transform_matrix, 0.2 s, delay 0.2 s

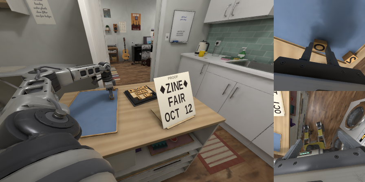R 300 -163 430, 0 0 -100, 0 -100 0, 110. L 366 588 37, 6 -3 -100, 42 91 0, 39. Base. Head 45 32. Camera 104 64 414, 60 60 -52, 71 -71 0
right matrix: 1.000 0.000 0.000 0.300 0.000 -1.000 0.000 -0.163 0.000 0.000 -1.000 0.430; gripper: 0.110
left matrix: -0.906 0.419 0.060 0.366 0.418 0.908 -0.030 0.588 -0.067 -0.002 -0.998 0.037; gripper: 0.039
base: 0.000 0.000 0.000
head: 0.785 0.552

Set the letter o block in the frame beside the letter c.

left matrix: -0.906 0.419 0.059 0.376 0.418 0.908 -0.029 0.579 -0.066 -0.002 -0.998 0.070; gripper: 0.033
head: 0.784 0.552
